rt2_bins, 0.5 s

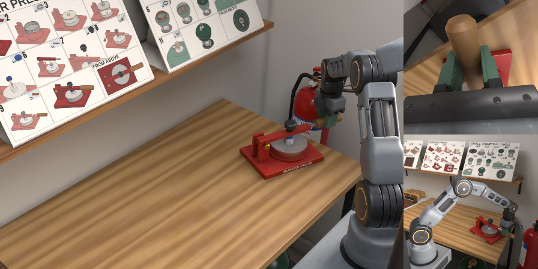R 430 -371 94, 0 0 -100, -93 37 0, 28. Base. Camera -263 987 1068, 55 -60 -57, -74 -68 0

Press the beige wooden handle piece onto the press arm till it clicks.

0 131 137 128 128 128 128 255 128 128 128
